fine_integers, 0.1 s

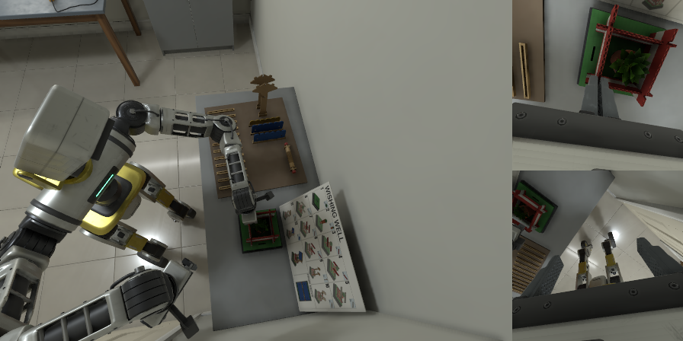R 450 -144 449, 0 0 -100, -10 -100 0, 110. L 505 170 140, 13 9 -99, 55 -84 0, 3. Base. Camera 584 -62 1123, -13 38 -92, 91 42 4
45020,-14376,44901,31342,-1495,59,11000,50473,16994,13995,-29563,-8771,-2347,272,0,0,0

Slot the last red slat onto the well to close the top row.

45002,-14335,44909,31344,-1495,53,11000,50506,16916,13389,-29599,-8780,-2394,0,-27,5,-1
